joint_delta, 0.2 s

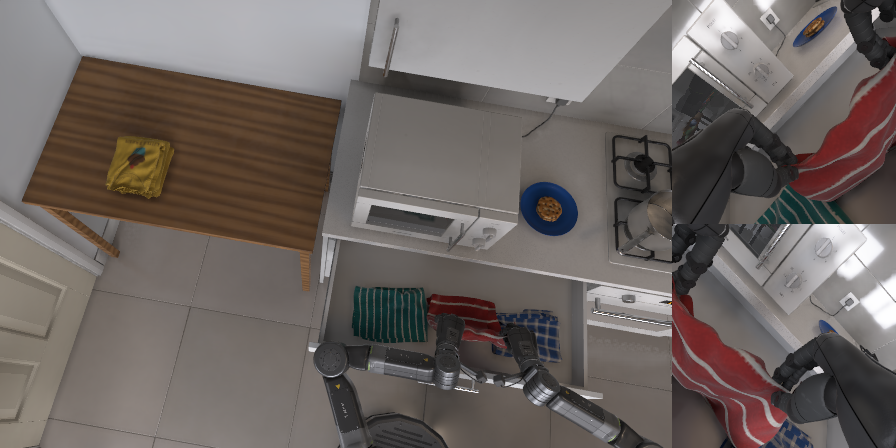R joints 112 43 -90 118 55 -69 63, 546 -89 966, 27 3 -96, 91 32 26, 0, tips 15 38 124, 25 52 125, 7 54 126, -10 43 56, -22 42 51. L joints 101 36 -77 121 47 -91 71, 528 86 967, 27 3 -96, -96 12 -26, 0, tips 17 -39 125, 22 -53 127, 8 -50 126, -13 -47 122, -27 -49 110. Torso joints 181. Base. Camera 223 432 2441, 34 4 -94, 26 -96 5

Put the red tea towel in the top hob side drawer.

R488509493528507489516500t506539479i494482490m498481488r500500500l500500500 L481504495530505489527500t503462478i496526487m496512493l500500500 B500500500
